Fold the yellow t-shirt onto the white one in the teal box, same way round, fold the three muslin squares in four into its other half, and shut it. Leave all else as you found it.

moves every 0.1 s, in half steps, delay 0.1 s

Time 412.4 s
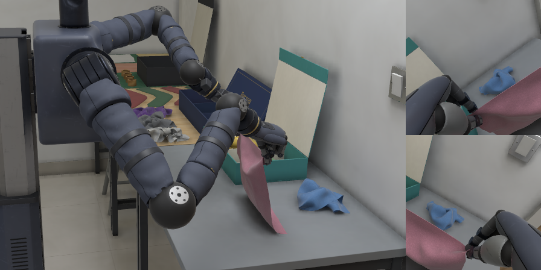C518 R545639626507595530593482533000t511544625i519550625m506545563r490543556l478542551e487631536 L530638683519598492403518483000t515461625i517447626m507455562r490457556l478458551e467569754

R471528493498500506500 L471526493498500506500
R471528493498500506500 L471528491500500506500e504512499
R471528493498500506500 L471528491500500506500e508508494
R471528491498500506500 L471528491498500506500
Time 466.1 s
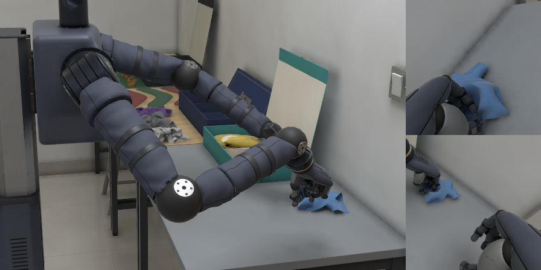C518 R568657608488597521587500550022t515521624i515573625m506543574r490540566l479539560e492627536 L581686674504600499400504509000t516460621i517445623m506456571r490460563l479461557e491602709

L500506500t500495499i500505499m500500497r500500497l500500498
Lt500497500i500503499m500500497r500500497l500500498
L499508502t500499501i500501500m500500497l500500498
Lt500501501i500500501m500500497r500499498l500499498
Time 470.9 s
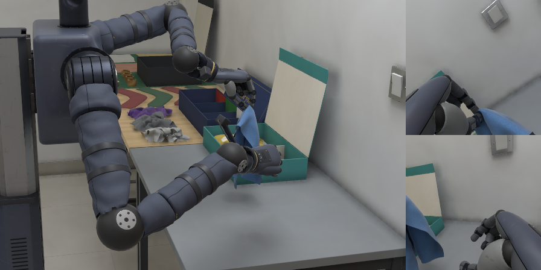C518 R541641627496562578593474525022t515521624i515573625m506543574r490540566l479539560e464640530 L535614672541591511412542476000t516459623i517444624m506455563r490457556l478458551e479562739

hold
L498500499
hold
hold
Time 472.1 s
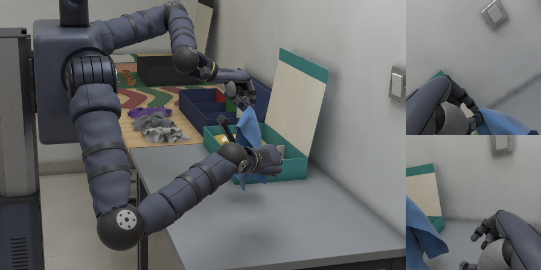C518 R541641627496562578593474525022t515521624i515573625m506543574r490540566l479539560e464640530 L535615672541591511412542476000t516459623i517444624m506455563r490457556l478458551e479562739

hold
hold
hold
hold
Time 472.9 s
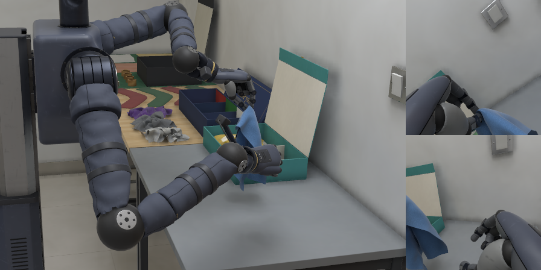C518 R541641627496562578593474525022t515521624i515573625m506543574r490540566l479539560e464640530 L535615672541591511412542476000t516459623i517444624m506455563r490457556l478458551e479562739

hold
hold
hold
hold
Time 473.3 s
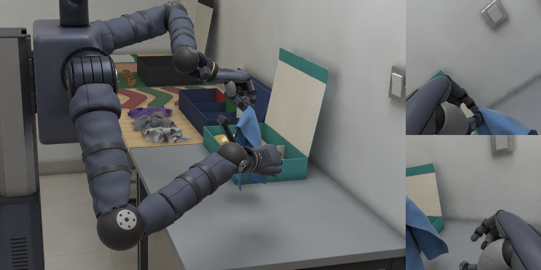C518 R541641627496562578593474525022t515521624i515573625m506543574r490540566l479539560e464640530 L535615672541591511412542476000t516459623i517444624m506455563r490457556l478458551e479562739

Rt500498500i500502500 L500500500500502500500
R499502502502500501500 L500498500500506500500
R499504504503500503500 L499494502500510500500
R498506506505500506500 L499490502500514500500
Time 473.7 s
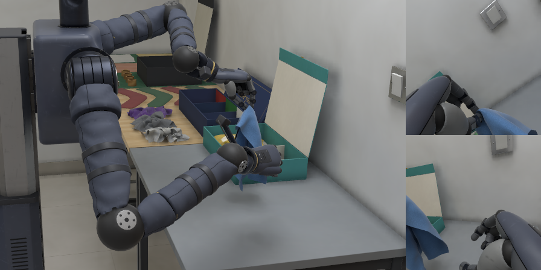C518 R541642627496561579594475524025t515519624i515574625m506544574r490540566l479539560e463640530 L535614672541591509411542480000t516459623i517444624m506455563r490457556l478458551e478562741

R498508508505502506500 L499488502499520502500
R498508508506502506500 L499488502501522502500
R495508509506500508500 L501488504500522500500
R497508510506500508500 L501488504500522500500
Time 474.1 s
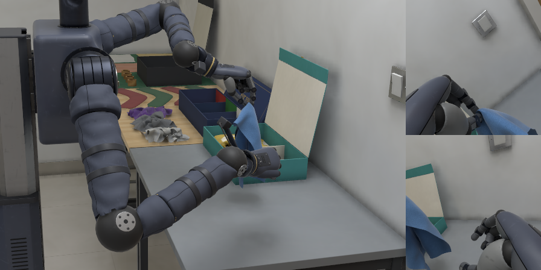C518 R541643629493558581595479523025t515519624i515575625m506544574r490540566l479539560e463641532 L535612673541591504409541494000t516459623i517444624m506455563r490457556l478458551e473561746

R497508510506502506500 L499488502499524502500
R498508508506502506500 L499488502499524502500e470494524
R498508508506500508500 L499488504500522500500e470492522
R498508508506500508500 L499488504500522500500
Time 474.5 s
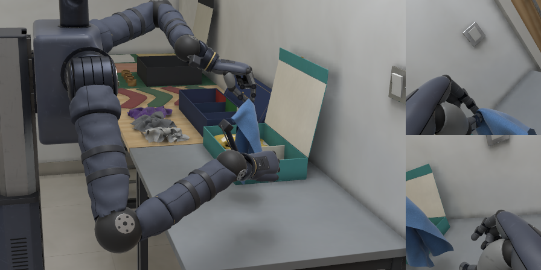C518 R540645631491553584596483521025t515519624i515575625m506544574r490540566l479539560e462643534 L535609673540591497409541509000t516459623i517444624m506455563r490457556l478458551e466560752

R497508510506502506500 L501488502499522502500
R497510510506502506500 L501488502499522502500
R497508510506500506500 L501488502499522502500
R498508508506500506500 L501488504499522502500
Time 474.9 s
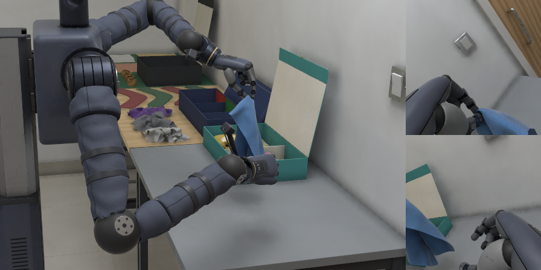C518 R539647633489549587597487520025t515519624i515575625m506544574r490540566l479539560e461645535 L536607673538592491411539524000t516459623i517444624m506455563r490457556l478458551e461559756

R498508508506502506500 L501488502499522502500
R496508507506502508500 L499488502500522500500
R496508507506500508500 L499488502500522500500
R497508510506500508500 L501490502499522502500e482478505
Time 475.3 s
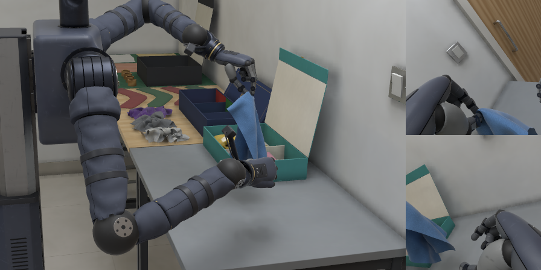C518 R539648635487544589598491519025t515519624i515575625m506544574r490540566l479539560e460646537 L535604673536592485416539538000t516459623i517444624m506455563r490457556l478458551e456558759

R497508510506502506500 L501490502501524502500
R498508508506502506500 L501488502501524502500
R498508508505500506500 L501488502499522502500
R498506508505500506500 L499490502500516500500
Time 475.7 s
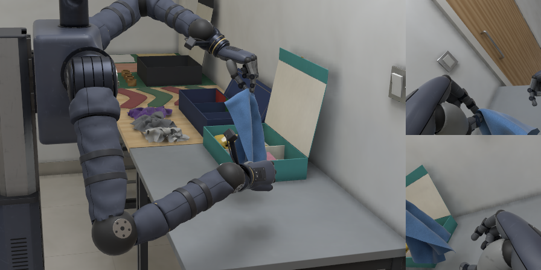C518 R538650637486539591598495518025t515519624i515575625m506544574r490540566l479539560e460647539 L536602674531593479423537552000t516459623i517444624m506455563r490457556l478458551e453552759

R498504506 L499494502500512500500
R499504502501500502500 L500496500
L500498500
hold
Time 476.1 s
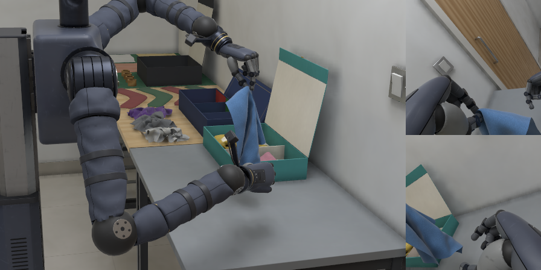C518 R538650637485538591598496518025t515519624i515575625m506544574r490540566l479539560e459648539 L536601674530593478426537556000t516459623i517444624m506455563r490457556l478458551e452550758

hold
L500500500
hold
hold
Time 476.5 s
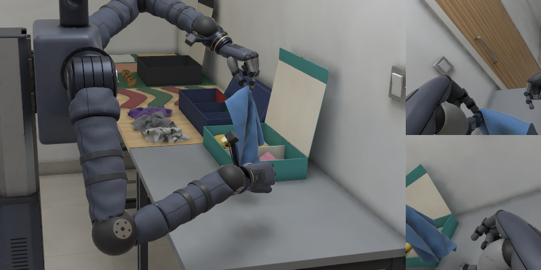C518 R538650637485538591598496518025t515519624i515575625m506544574r490540566l479539560e459648539 L536601674530593478426537556000t516459623i517444624m506455563r490457556l478458551e452550758

hold
hold
hold
hold
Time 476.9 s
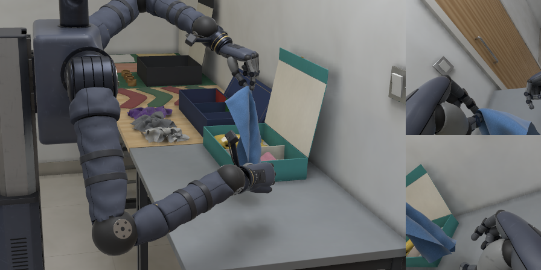C518 R538650637485538591598496518025t515519624i515575625m506544574r490540566l479539560e459648539 L536601674530593478426537556000t516459623i517444624m506455563r490457556l478458551e452550758

hold
hold
hold
hold
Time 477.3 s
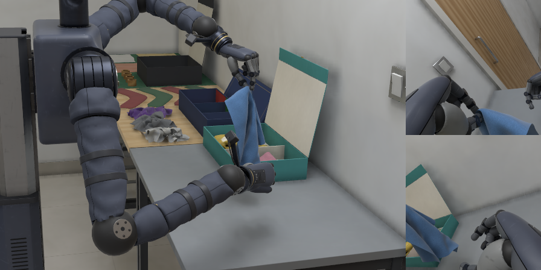C518 R538650637485538591598496518025t515519624i515575625m506544574r490540566l479539560e459648539 L536601674530593478426537556000t516459623i517444624m506455563r490457556l478458551e453550758

hold
hold
hold
hold
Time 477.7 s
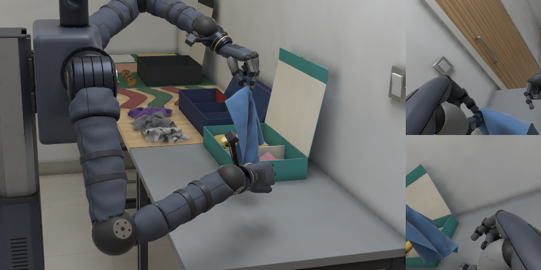C518 R538650637485538591598496518025t515519624i515575625m506544574r490540566l479539560e459648539 L536601674530593478426537556000t516459623i517444624m506455563r490457556l478458551e453550758

hold
hold
hold
hold
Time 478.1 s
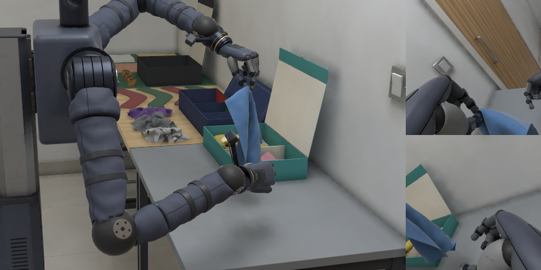C518 R538650637485538591598496518025t515519624i515575625m506544574r490540566l479539560e459648539 L536601674530593478426537556000t516459623i517444624m506455563r490457556l478458551e452550758

hold
hold
hold
hold
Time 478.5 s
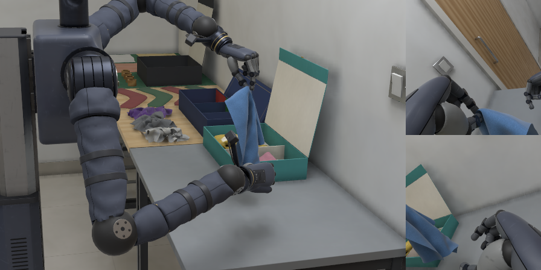C518 R538650637485538591598496518025t515519624i515575625m506544574r490540566l479539560e459648539 L536601674530593478426537556000t516459623i517444624m506455563r490457556l478458551e452550758

hold
hold
hold
hold
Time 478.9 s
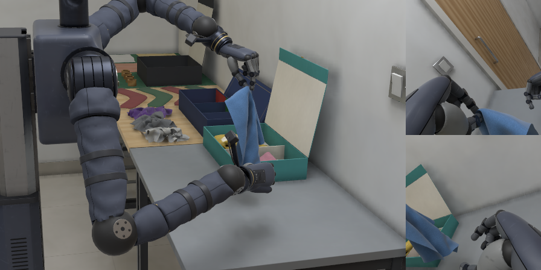C518 R538650637485538591598496518025t515519624i515575625m506544574r490540566l479539560e459648539 L536601674530593478426537556000t516459623i517444624m506455563r490457556l478458551e452550758

hold
hold
hold
hold
hold
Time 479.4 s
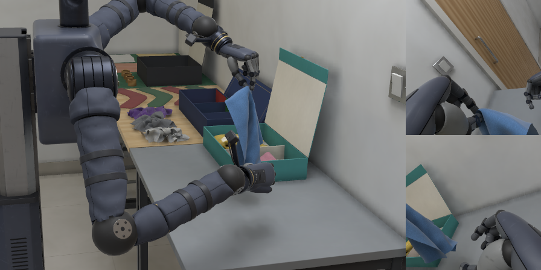C518 R538650637485538591598496518025t515519624i515575625m506544574r490540566l479539560e459648539 L536601674530593478426537556000t516459623i517444624m506455563r490457556l478458551e452550758

hold
hold
hold
hold
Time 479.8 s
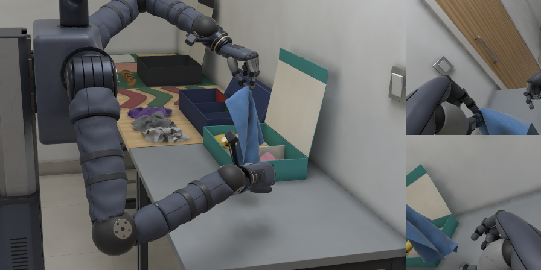C518 R538650637485538591598496518025t515519624i515575625m506544574r490540566l479539560e459648539 L536601674530593478426537556000t516459623i517444624m506455563r490457556l478458551e452550758

hold
hold
hold
hold
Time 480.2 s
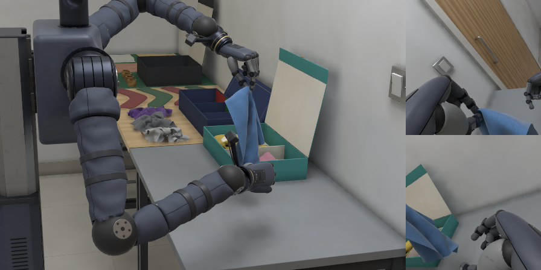C518 R538650637485538591598496518025t515519624i515575625m506544574r490540566l479539560e459648539 L536601674530593478426537556000t516459623i517444624m506455563r490457556l478458551e452550758

hold
hold
hold
hold
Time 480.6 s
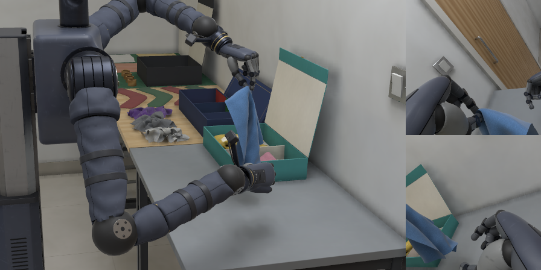C518 R538650637485538591598496518025t515519624i515575625m506544574r490540566l479539560e459648539 L536601674530593478426537556000t516459623i517444624m506455563r490457556l478458551e452550758

hold
hold
R497500511t500503500i500498500
R493502523500498500500t500504500l500500499
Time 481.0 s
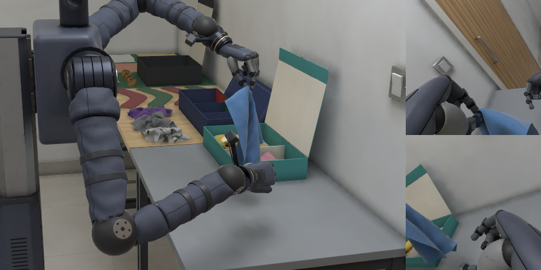C518 R538650637485538591598496518025t515519624i515575625m506544574r490540566l479539560e459648540 L536601674530593478426537556000t516459623i517444624m506455563r490457556l478458551e452550758

R491502537500494500500t501508499i501494500m500500498r500500498l500501498
R490504547500492500500t500501500i500499500m499500500r499500500l501500500
R488506553500492500500t500505499i500495499m500500499r500500499l501500500
R486506552500492500500t499497500i499501500m500500501r500500501l500500501
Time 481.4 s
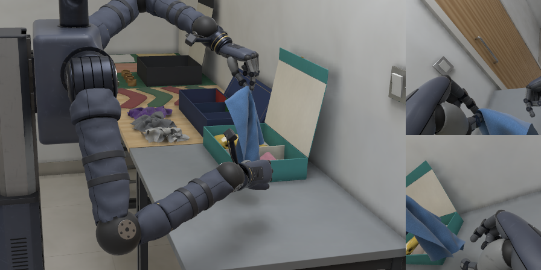C518 R536651646481538591598497522018t516525624i516571625m506544573r490540566l479539559e462650546 L536601674530593478426537556000t516459623i517444624m506455563r490457556l478458551e452550758

R487506550500492500500
R487504548500494500500
R490504541500494500500
R493502529
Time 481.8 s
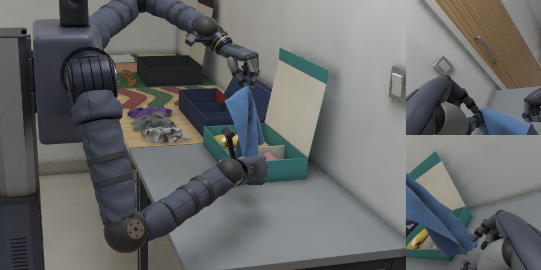C518 R533652657476537590596497527020t515522624i515572625m506543574r490540566l478539560e464653553 L536601674530593478426537556000t516459623i517444624m506455563r490457556l478458551e452550758

R496502513500498500500
hold
R500500500
R500500500
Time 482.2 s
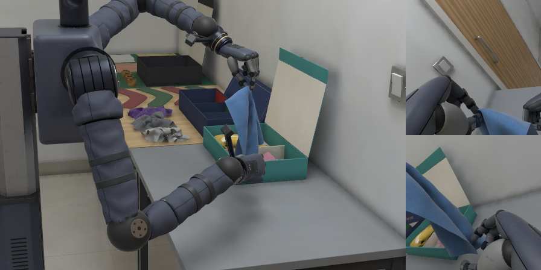C518 R532653659475537589596497528020t515522624i515572625m506543574r490540566l478539560e465653554 L536601674530593478426537556000t516459623i517444624m506455563r490457556l478458551e452550758

hold
hold
hold
hold
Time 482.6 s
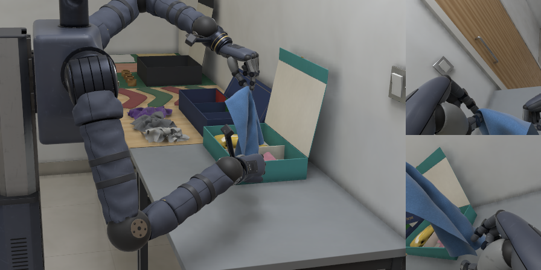C518 R532653659475537589596497528020t515522624i515572625m506543574r490540566l478539560e465653554 L536601674530593478426537556000t516459623i517444624m506455563r490457556l478458551e452550758

hold
hold
hold
hold
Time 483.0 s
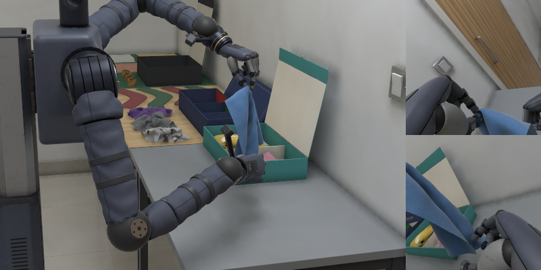C518 R532653659475537589596497528020t515522624i515572625m506543574r490540566l478539560e465653554 L536601674530593478426537556000t516459623i517444624m506455563r490457556l478458551e452550758

hold
hold
hold
hold
